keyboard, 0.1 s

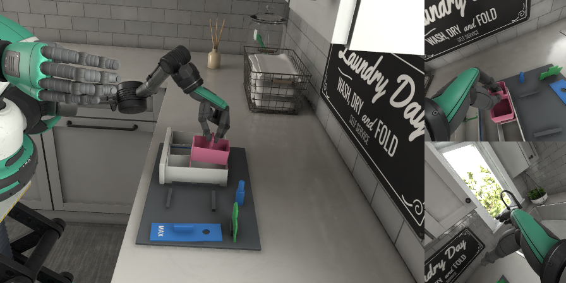R -148 176 542, 91 17 37, 40 -21 -89, 96, tips 15 -12 123, 21 106 124, 4 106 125, -13 107 122, -28 104 102. L 36 462 882, 2 95 -30, -99 -2 -13, 1, tips 15 -37 124, 24 -52 126, 7 -54 125, -10 -43 56, -22 -41 51. Base. Camera 1521, 3 47 88, 100 -7 0

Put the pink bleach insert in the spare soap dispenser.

L> f3 x1
